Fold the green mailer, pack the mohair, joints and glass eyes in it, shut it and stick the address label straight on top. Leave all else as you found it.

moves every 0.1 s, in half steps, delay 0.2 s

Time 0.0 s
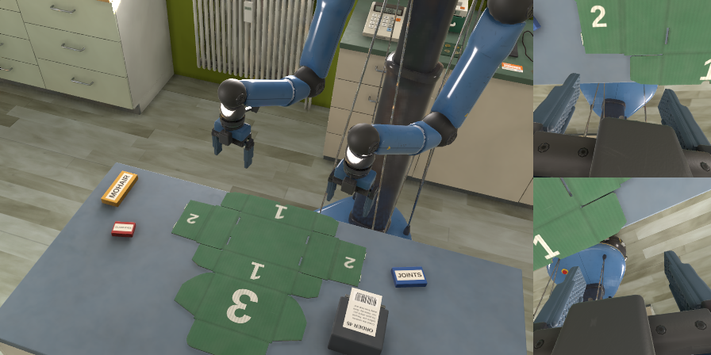C545 R486749514500600500414500550094e541714566 L565746468500600500414500550094e627712511

hold
B501497502
B505488506
B510476512
B515465518
B519456523
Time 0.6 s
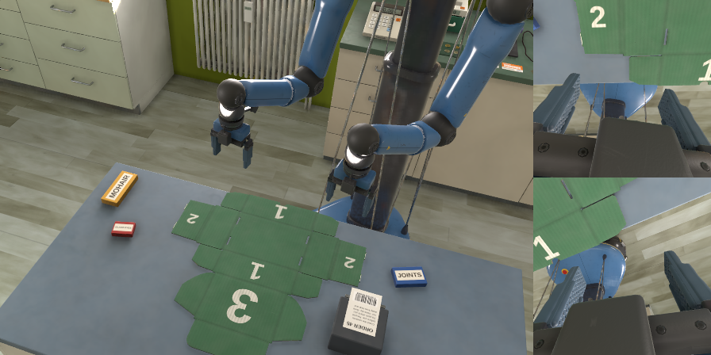C545 R484748513499600500413499549094e539714566 L564745468499600500413499549094e626712512

B523449526
B525444529
B525443530
B525443530
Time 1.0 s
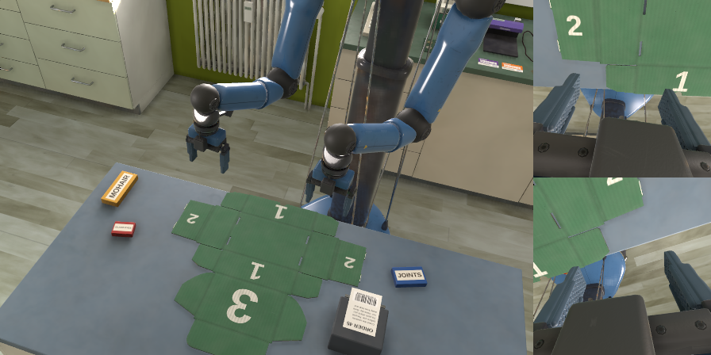C545 R465749506500600500410500543094e520714563 L549745467500600500410500543094e610712515

B524447529
B521452526
B518460521
B514468516
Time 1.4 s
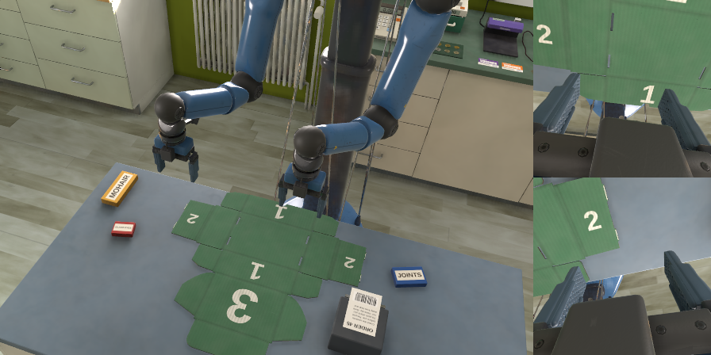C545 R447749497500600500406500535094e494714557 L533746464500600500406500535094e588712517

B509479511
B503491506
hold
hold
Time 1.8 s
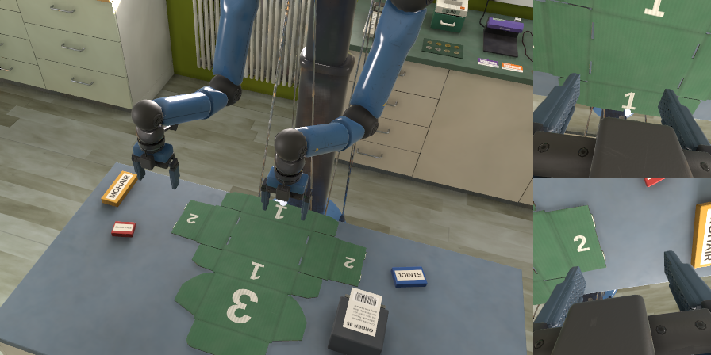C545 R435750489501600500405500530094e479714552 L522746461501600500405500530094e575712517

hold
hold
hold
hold
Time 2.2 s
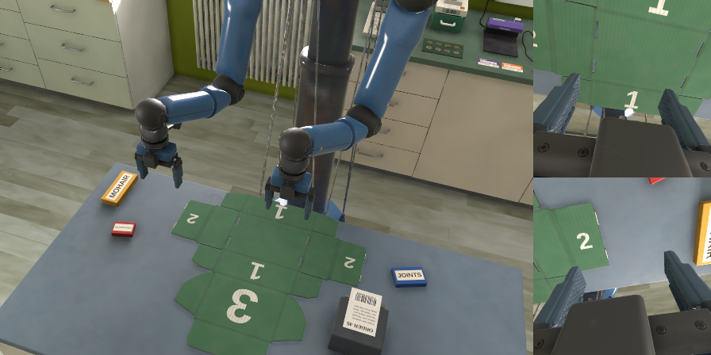C545 R437749490500600500405500530094e479714552 L525745462500600500405500530094e575712518

hold
hold
hold
R522520465477500506460 L529526462476500507460
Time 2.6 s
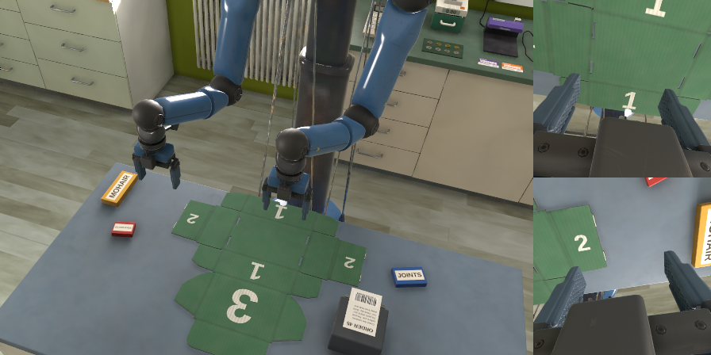C545 R435749489500600500405500530094e479714552 L523746462500600500405500530094e575712517

R540544429456500514460 L553552423456500514460
R552552418456500514460 L566560413454500515460
R556550420467500512500 L570558416464500511500
R558554426492500503500 L572560422491500501460
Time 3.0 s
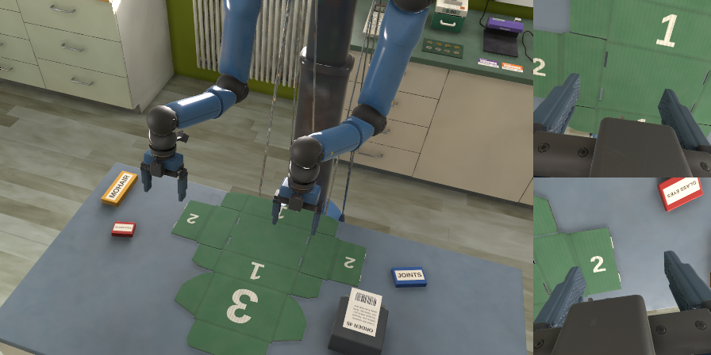C545 R441755480494598481405500530094e483715557 L531753451493598480405500530089e581714522

R556558430517500493460 L570564425520500493460
R551554437533500488460 L564562432535500487460
R548550446542500487460 L560558440541500485461
R536532464533500488460 L545538460533500488500
